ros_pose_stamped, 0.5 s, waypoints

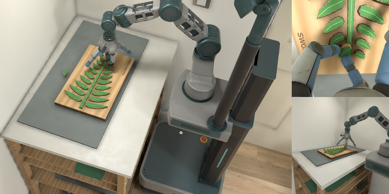R 533 -61 78, 1 0 -100, 67 -75 1, 8, tips 0 -12 158, 114 0 146, 0 15 157, -114 0 146. Base. Camera 91 1109 1491, 11 -58 -81, -95 -29 8
pose: {position: {x: 0.5331, y: -0.0610, z: 0.0780}, orientation: {x: 0.934, y: 0.357, z: 0.003, w: 0.002}}
gripper: {position: 0.0083}
thumb: {thumb_x: 0.0000, thumb_y: -0.0125, thumb_z: 0.1576}
index: {index_x: 0.1142, index_y: 0.0000, index_z: 0.1461}
middle: {middle_x: 0.0000, middle_y: 0.0148, middle_z: 0.1572}
ring: {ring_x: -0.1142, ring_y: 0.0000, ring_z: 0.1461}
base: {forward: 0.0000, left: 0.0000, turn_left: 0.000}

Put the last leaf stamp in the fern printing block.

pose: {position: {x: 0.5190, y: -0.0765, z: 0.0734}, orientation: {x: 0.949, y: 0.315, z: -0.001, w: 0.000}}
gripper: {position: 0.0000}
thumb: {thumb_x: 0.0000, thumb_y: -0.0101, thumb_z: 0.1566}
index: {index_x: 0.1139, index_y: 0.0000, index_z: 0.1464}
middle: {middle_x: 0.0000, middle_y: 0.0116, middle_z: 0.1562}
ring: {ring_x: -0.1139, ring_y: 0.0000, ring_z: 0.1463}
